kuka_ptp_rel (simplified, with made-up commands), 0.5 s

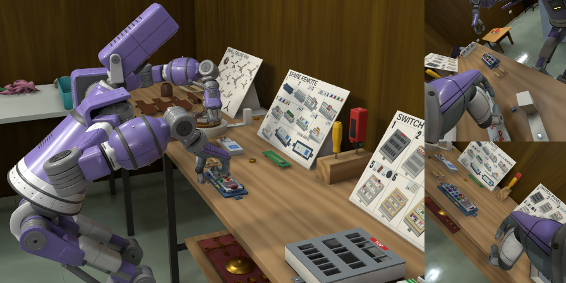R joints 136 129 -80 130 104 -72 -12, 288 -438 128, 0 0 -100, 97 23 0, 7, tips 18 31 107, 18 63 108, 6 43 74, -10 40 66. L joints 123 53 -83 94 122 -78 -62, 501 160 91, 0 0 -100, 20 98 0, 11, tips 18 -29 107, 18 -65 108, 7 -43 74, -10 -40 65. Torso joints 291. Base. Camera -140 -1622 696, 32 89 -34, 94 -35 -3

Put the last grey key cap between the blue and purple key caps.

R: PTP_REL {A1 0.01, A2 0.00, A3 0.08, A4 0.01, A5 0.03, A6 -0.05, A7 0.03}
L: PTP_REL {A1 -4.22, A2 0.52, A3 -2.28, A4 0.24, A5 -2.46, A6 4.43, A7 -2.69}
L: GRIP(11.1)
SET_base({forward 0.2, left 0.4, turn_left 0.00})
